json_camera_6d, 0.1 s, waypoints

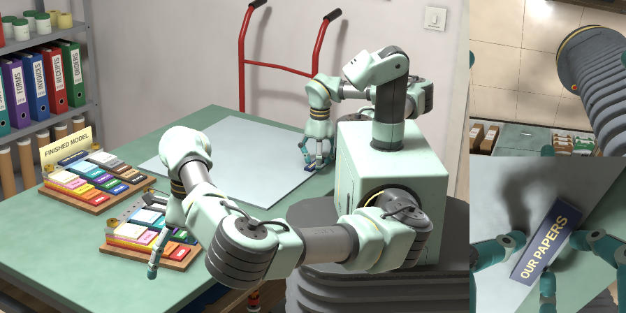R 255 17 2237, 1 90 43, 82 24 -52, 49, tips 0 -32 147, 28 16 146, -28 16 146. L -87 202 1424, 1 90 43, -3 -43 90, 142, tips 0 82 147, 71 -41 147, -71 -41 147. Base. Camera 1840, -1 -90 -43
{"right": {"position": [0.255, 0.017, 2.237], "rotation": [0.568, -0.357, 0.741, 0.823, 0.236, -0.517], "gripper": 0.049, "thumb": [0.000, -0.032, 0.147], "index": [0.028, 0.016, 0.146], "middle": [-0.028, 0.016, 0.146]}, "left": {"position": [-0.087, 0.202, 1.424], "rotation": [-0.999, 0.026, -0.023, -0.032, -0.427, 0.904], "gripper": 0.142, "thumb": [0.000, 0.082, 0.147], "index": [0.071, -0.041, 0.147], "middle": [-0.071, -0.041, 0.147]}, "base": [0.000, 0.000, 0.000]}

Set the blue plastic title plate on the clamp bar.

{"right": {"position": [0.255, 0.017, 2.238], "rotation": [0.576, -0.354, 0.737, 0.817, 0.240, -0.524], "gripper": 0.025, "thumb": [0.000, -0.020, 0.147], "index": [0.018, 0.010, 0.146], "middle": [-0.018, 0.010, 0.147]}, "left": {"position": [-0.087, 0.201, 1.425], "rotation": [-0.999, 0.025, -0.023, -0.032, -0.427, 0.903], "gripper": 0.142, "thumb": [0.000, 0.082, 0.147], "index": [0.071, -0.041, 0.147], "middle": [-0.071, -0.041, 0.147]}, "base": [0.000, 0.001, -0.001]}
